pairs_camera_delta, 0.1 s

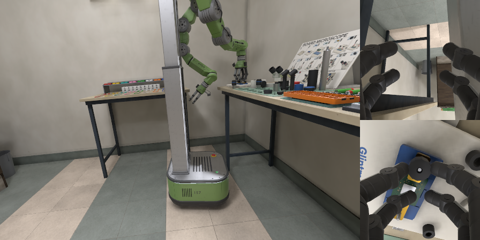R 492 -323 1348, 8 96 26, 89 -19 42, 21, tips 18 -19 147, 18 19 147, -18 13 145, -18 -12 145. L 106 -167 1416, -59 73 34, -20 27 -94, 49, tips 18 33 147, 18 -33 146, -18 -33 146, -18 33 146. Base. Camera 943, -8 -96 -26

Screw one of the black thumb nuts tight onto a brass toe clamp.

R: position x=+2 y=-1 z=+1 rotation rx=-0.6 ry=-6.7 rz=-1.7 grip=+1 thumb thumb_x=+0 thumb_y=-1 thumb_z=+0 index index_x=+0 index_y=+1 index_z=+0 middle middle_x=+0 middle_y=+1 middle_z=+0 ring ring_x=+0 ring_y=-1 ring_z=+0 | L: position x=+0 y=+0 z=+0 rotation rx=+0.0 ry=+0.0 rz=-0.1 grip=+1 thumb thumb_x=+0 thumb_y=+0 thumb_z=+0 index index_x=+0 index_y=-1 index_z=+0 middle middle_x=+0 middle_y=-1 middle_z=+0 ring ring_x=+0 ring_y=-1 ring_z=+0 | base forward=+0 left=+0 turn_left=+0.0
